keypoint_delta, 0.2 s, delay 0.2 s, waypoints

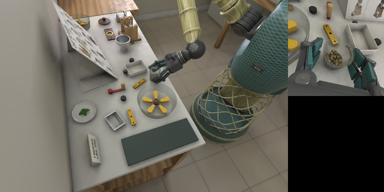R 72 601 553, -76 64 -9, -12 0 99, 72. Base. Camera 1483, 2 82 57, 100 -3 0

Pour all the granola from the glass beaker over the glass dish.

R500499499498502525503501479 B500500500
